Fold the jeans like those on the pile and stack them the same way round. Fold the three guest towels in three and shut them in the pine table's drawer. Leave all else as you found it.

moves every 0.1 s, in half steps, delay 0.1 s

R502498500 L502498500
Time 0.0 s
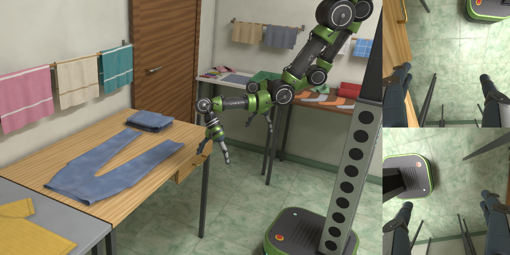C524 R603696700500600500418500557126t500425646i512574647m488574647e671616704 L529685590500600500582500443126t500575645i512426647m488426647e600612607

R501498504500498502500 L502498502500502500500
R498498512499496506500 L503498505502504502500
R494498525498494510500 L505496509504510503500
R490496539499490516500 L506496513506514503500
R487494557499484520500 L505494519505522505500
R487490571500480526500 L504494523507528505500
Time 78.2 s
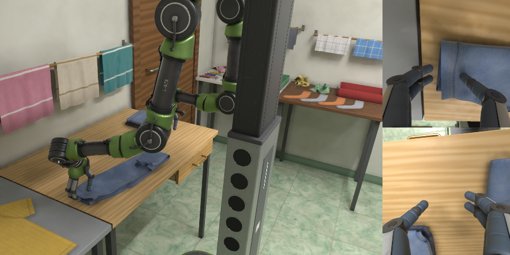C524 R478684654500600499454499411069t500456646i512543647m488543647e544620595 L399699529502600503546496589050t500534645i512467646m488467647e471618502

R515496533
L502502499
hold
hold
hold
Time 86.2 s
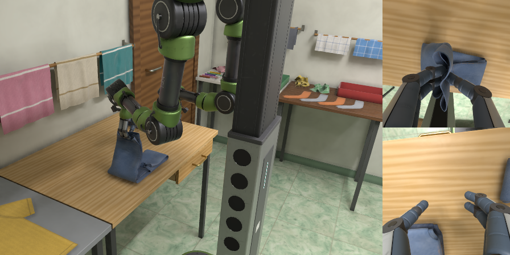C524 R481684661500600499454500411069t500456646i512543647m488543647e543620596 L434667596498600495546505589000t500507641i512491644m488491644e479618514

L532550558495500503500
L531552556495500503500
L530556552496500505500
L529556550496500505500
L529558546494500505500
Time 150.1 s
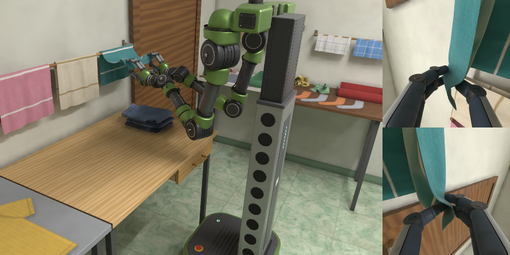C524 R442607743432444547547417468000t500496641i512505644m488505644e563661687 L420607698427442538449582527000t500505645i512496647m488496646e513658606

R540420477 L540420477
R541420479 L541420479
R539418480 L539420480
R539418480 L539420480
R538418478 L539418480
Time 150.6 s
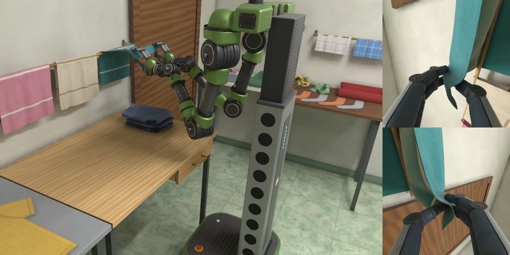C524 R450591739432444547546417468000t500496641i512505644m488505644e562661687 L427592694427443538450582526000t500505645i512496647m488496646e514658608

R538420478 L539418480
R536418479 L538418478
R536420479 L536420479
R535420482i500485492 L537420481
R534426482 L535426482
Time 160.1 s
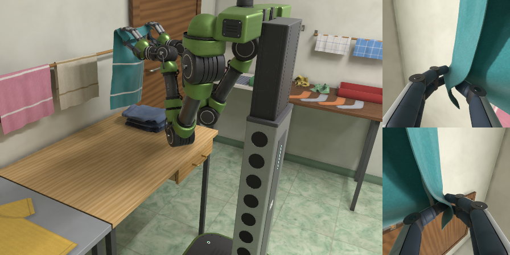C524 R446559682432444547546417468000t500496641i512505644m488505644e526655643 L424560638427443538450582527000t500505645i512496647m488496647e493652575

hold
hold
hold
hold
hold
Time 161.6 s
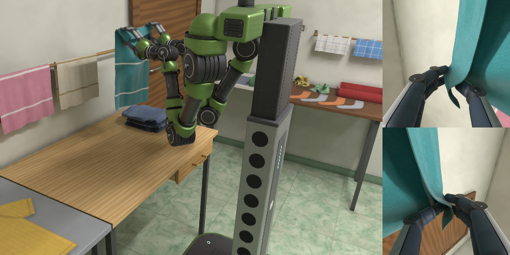C524 R447559684432443547547418468000t500496641i512505644m488505644e526655643 L425560640427443538449582526000t500505645i512496647m488496647e493652575

hold
hold
hold
hold
hold
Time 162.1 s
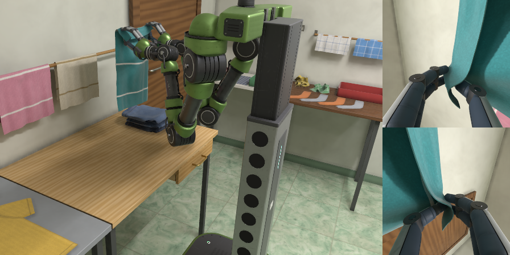C524 R447559684432443547547418468000t500496641i512505644m488505644e526655643 L425560640427443538449582526000t500505645i512496647m488496647e493652575

hold
hold
hold
hold
hold
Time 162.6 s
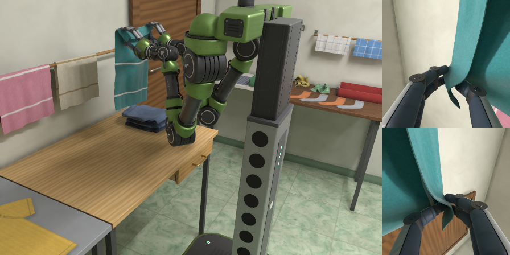C524 R447559684432443547547418468000t500496641i512505644m488505644e526655643 L425560640427443538449582526000t500505645i512496647m488496647e493652575

hold
hold
hold
hold
hold
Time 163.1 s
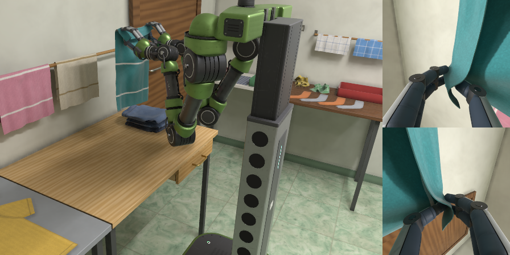C524 R447559684432443547547418468000t500496641i512505644m488505644e526655643 L425560640427443538449582526000t500505645i512496647m488496647e493652575

hold
hold
hold
hold
hold
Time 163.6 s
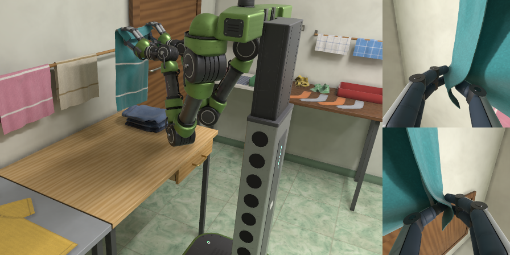C524 R447559684432443547547418468000t500496641i512505644m488505644e526655643 L425560640427443538449582526000t500505645i512496647m488496647e493652575

hold
hold
hold
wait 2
R498500496 L498500496
R495502494499500498500 L493504495499500498500
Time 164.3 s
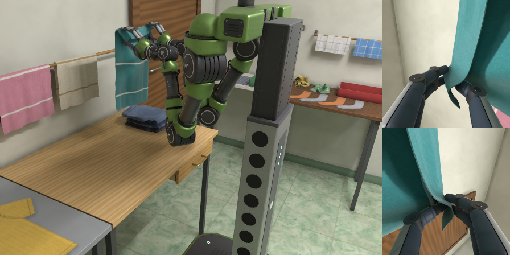C524 R447559684432443547547418468000t500496641i512505644m488505644e526655643 L425560640427443538449582526000t500505645i512496647m488496647e493652575

R487506493498498496500 L486508494498500496500
R481510490497498495500 L479512491497498495500
R474514489496498493500 L471518488496498493500
R468520485495498491500 L466522486495498491500
R462524484493496490500 L460528485494498489500
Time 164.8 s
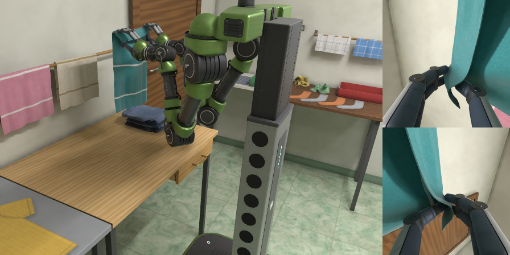C524 R443561683430446547544416470000t500496641i512505644m488505644e525654643 L421562639425446538452584525000t500505645i512496647m488496647e491652575

R459528483492496489500 L455534483495498487500
R457532482491494487500 L452538482494496485500
R456536480493494486500 L452540482493496486500
R456538480493494486500 L455542483492496484500
R459540481493496486500 L455544483492496484500
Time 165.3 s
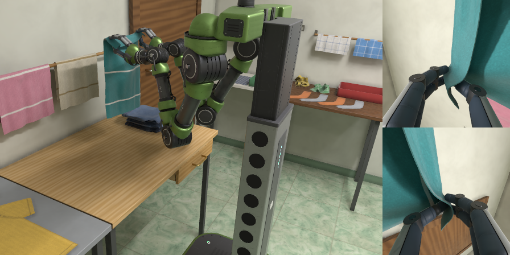C524 R434568680424455547538411476000t500496641i512505644m488505644e523653641 L411570636420455539459589520000t500504645i512496647m488496647e488652572

R461544482490496485500 L458546484493496483500
R461546482490496485500 L459548483492496484500
R464548483489496483500 L461550482491498482500
R464548483489496483500 L464552483490498480500
R466550482490498480500 L464552483492500480500
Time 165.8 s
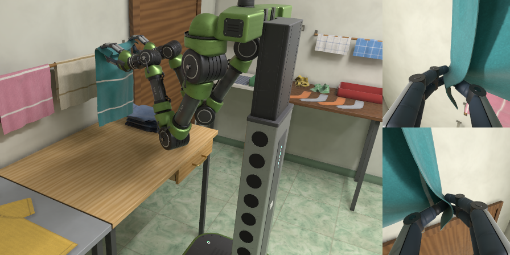C524 R426577676419466548529406483000t500497641i512505644m488505644e521653640 L402580633414466539469594514000t500504645i512496647m488496647e486653570

R467552484490498480500 L467554484492500480500
R469554484490500480500 L468556483492500480500
R472556485488500481500 L472556485492500480500
R477558487487500480500 L477558487491500478500
R486562490487500480500 L486560490491500478500
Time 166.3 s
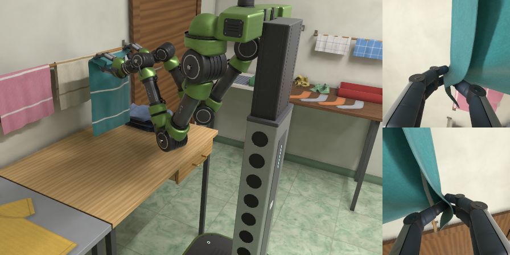C524 R419588673415481550517402490000t500497641i512505644m488505645e519652639 L395591630411481541483598508000t500504645i512496647m488495647e484653567

R499562489489500479500 L499562489489500479500
R512562489490500480500 L514560488491500482500
R527556486492500484500 L527556486492500484500
R535552481491500487500 L535552481494500485500
R539550480492500489500 L539552480494500485500
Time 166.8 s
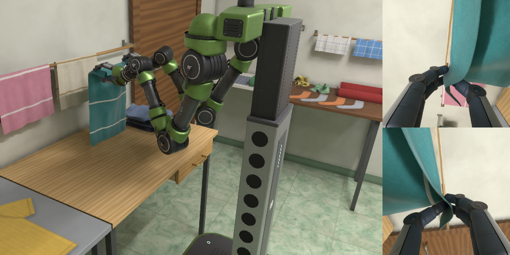C524 R420601671414496550504400497000t500497641i512505644m488506645e521653638 L396604627409496542496600502000t500504645i512496647m488495647e485654564

R541552479492500489500 L541550479495500487500
R543550478494500488500 L543550478494500489500
R544548477494500489500 L544548477494500489500
R546546476494500489500 L546546476494500489500
R546546476494500489500 L546544476494500489500
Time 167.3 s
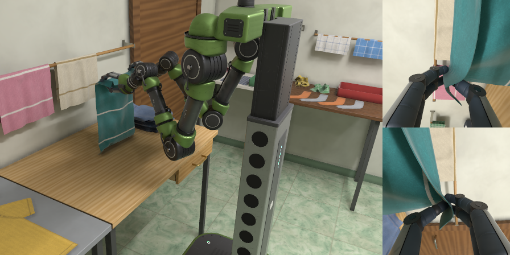C524 R428611667414505550496400502000t500497641i512505644m488506645e530657636 L404614623409505542504600498000t500504645i512496647m488495647e492658558

R548544475494500489500 L548544475494500489500
R548544475494500489500 L548544475494500489500
R549544477494500489500 L548544475494500489500
R547544478494500492500 L546546476495500491500
R546546476494500492500t500517490 L547546478497500490500
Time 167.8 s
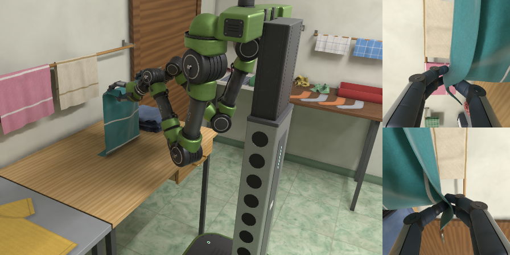C524 R437621662414513550488401506000t500497641i512505644m488506645e540660634 L413623618410513541512599494000t500504645i512496647m488495647e499660551

R546546476495500491500 L546546476498500492500
R546548476495500491500 L546546476495500491500
R546546476496500493500 L546546476496500493500
R546546476496500493500 L546546476496500493500
R546546476496500493500 L544548477496500493500
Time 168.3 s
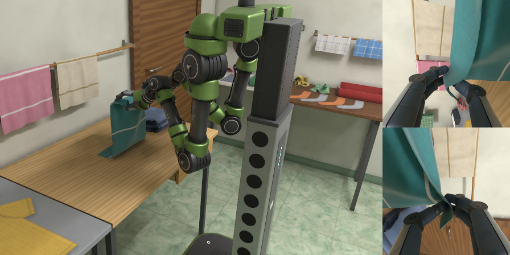C524 R446631658415519549483402510000t500497641i512505644m488506645e551662634 L422633614411519541517598492000t500504645i512496647m488495647e507662542

R545548479496500493500 L544548477496500493500
R544548477496500493500 L544546477495500491500
R545548479496500493500 L546546476495500491500
R546548476495500491500 L546546476495500491500
R546546476494500492500 L546548476498500492500
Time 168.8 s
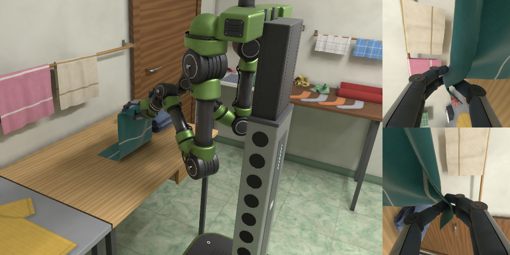C524 R454640653416525549478403512000t500497641i512505644m488506645e564662634 L431643609412525540523597489000t500504645i512496647m488495647e514662532

R546546476495500494500 L544548477498500492500
R546546476495500494500 L546548476498500492500
R547548478497500495500 L546546476497500495500
R545548479497500495500 L546546476497500495500
R545548479497500495500 L544548477497500495500
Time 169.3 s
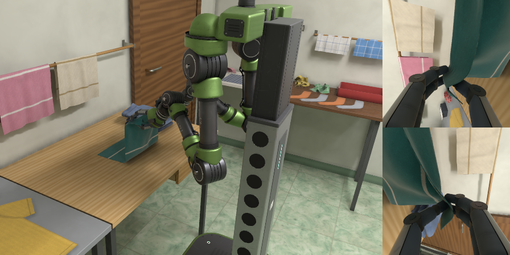C524 R463650649418530548474405515000t500497641i512505644m488506645e576661636 L440653605413530540528595488000t500503645i512496647m488495647e520660520

R544548477497500495500 L544548477497500495500
R544548477497500495500 L544548477497500495500
R544548477497500495500 L544548477497500495500
R544548477497500495500 L544548477497500495500
R544548477497500495500 L544548477497500495500
